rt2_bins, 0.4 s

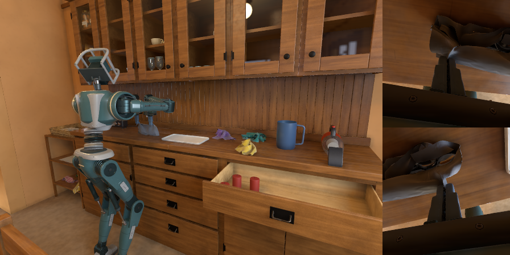R 438 -42 300, 2 1 -100, 0 -100 -1, 2. L 440 127 300, 2 0 -100, 0 -100 0, 2. Base. Camera -770 -1289 599, 80 56 -20, 57 -82 -3

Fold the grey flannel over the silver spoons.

0 138 128 140 127 98 129 248 138 128 139 127 98 128 248 128 128 128
